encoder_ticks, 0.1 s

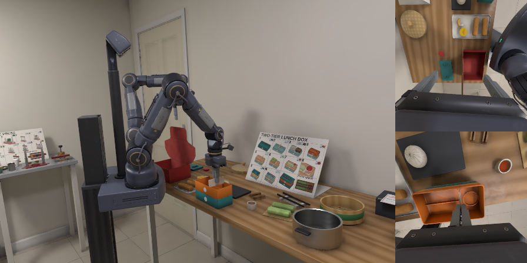R joints 9 28 13 115 -38 45 13, 405 -211 119, 0 0 -100, 32 -95 0, 2. L joints -19 -2 -6 97 -20 89 -55, 355 243 380, 0 0 -100, -94 -35 0, 110. Torso joints 590. Base. Camera 51 -1419 559, 22 96 -16, 97 -23 -5
2152,2365,2195,3361,1613,2561,2197,2,1829,2027,1981,3153,1826,3063,1423,110,590,0,0,2048

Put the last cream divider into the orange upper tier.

2155,2370,2199,3361,1607,2560,2174,0,1829,2027,1981,3153,1826,3063,1423,110,590,0,0,2048
